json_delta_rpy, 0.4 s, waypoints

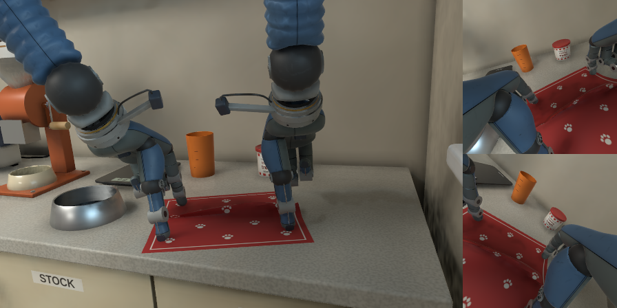R 820 -192 904, 1 -4 -100, 96 27 0, 87, tips 26 -2 198, 26 151 199, 11 70 120, -18 64 107. L 734 26 903, 7 -23 -97, -96 -27 0, 97, tips 27 10 198, 27 -156 201, 11 -70 119, -19 -64 106. Camera 111 -353 1189, 91 35 -24, 34 -94 -6

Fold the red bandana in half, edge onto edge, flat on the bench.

{"right": {"position": {"x": -1.3, "y": -0.2, "z": 1.9}, "grip": 0.44, "thumb": {"thumb_x": 0.8, "thumb_y": 13.0, "thumb_z": 1.2}, "index": {"index_x": 0.9, "index_y": -13.6, "index_z": 1.4}, "middle": {"middle_x": 0.0, "middle_y": -1.1, "middle_z": -6.3}, "ring": {"ring_x": 0.0, "ring_y": 0.0, "ring_z": -5.0}}, "left": {"position": {"x": -0.2, "y": -0.2, "z": 2.3}, "rotation": {"roll": -0.2, "pitch": 0.3, "yaw": 0.0}, "grip": 0.57, "thumb": {"thumb_x": 0.0, "thumb_y": -6.6, "thumb_z": 0.0}, "index": {"index_x": -0.1, "index_y": -1.0, "index_z": -0.9}, "middle": {"middle_x": 0.0, "middle_y": 0.0, "middle_z": 0.2}, "ring": {"ring_x": 0.2, "ring_y": -0.6, "ring_z": 0.3}}}
